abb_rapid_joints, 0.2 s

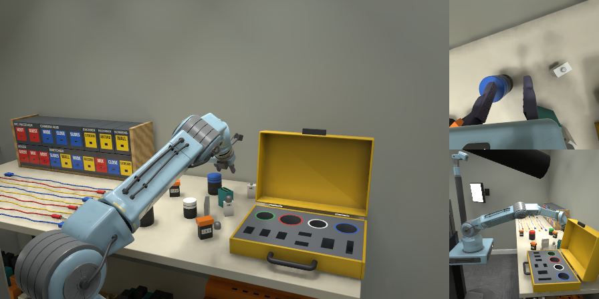R joints 15 65 42 53 133 -49 47, 856 0 103, 58 -5 -81, -7 -100 1, 47. Torso joints 490. Base. Camera -336 -465 544, 89 37 -27, 38 -93 -2
MoveAbsJ [14.6,65.5,41.6,52.7,133.4,-48.8,47.0], vmax, fine, tool0;
g_MoveTo 47.4;
Set_torso [490.3];
Set_base [0.0,0.0,0.0];

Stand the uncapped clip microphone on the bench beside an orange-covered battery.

MoveAbsJ [17.2,61.8,33.2,61.5,122.6,-34.0,56.8], vmax, fine, tool0;
g_MoveTo 46.8;
